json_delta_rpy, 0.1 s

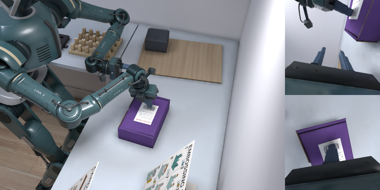R 557 7 89, 25 19 -95, 97 -9 23, 0. L 457 125 142, 100 9 -5, -6 13 -99, 45. Base. Camera 812 -980 1170, -20 68 -71, 95 30 2

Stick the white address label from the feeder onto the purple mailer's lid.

{"right": {"position": {"x": 0.3, "y": -0.7, "z": -3.0}}}
